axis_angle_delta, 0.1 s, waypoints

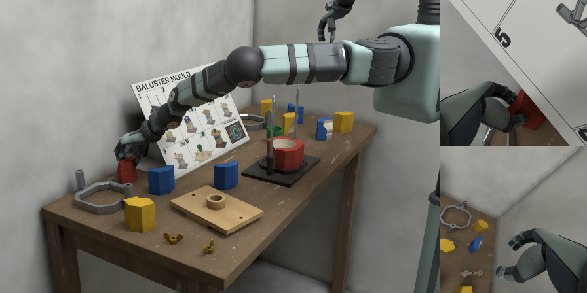R 518 -229 341, 1 0 -100, 94 -34 1, 43, tips 13 11 104, 20 67 105, 5 67 105, -8 34 55. L 606 550 62, 18 10 -98, -82 -54 -21, 23, tips 13 -23 104, 19 -58 105, 5 -59 105, -8 -34 53. Base. Camera -501 1211 598, 69 -63 -36, -67 -74 0

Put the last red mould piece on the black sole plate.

right position: -0.1 -0.1 0.0; rotation: 0.26 0.05 0.97 0.3; gripper: 4.4; thumb: 0.0 0.0 0.0; index: 0.0 0.0 0.0; middle: 0.0 0.0 0.0; ring: 0.0 -0.1 -0.1
left position: 0.0 0.0 3.8; rotation: 0.99 0.11 -0.06 0.4; gripper: 0.8; thumb: 0.3 -2.8 -1.1; index: -0.1 1.6 -0.5; middle: -0.1 1.7 -0.7; ring: 0.0 0.0 -0.3
base: 0.0 0.0 0.0
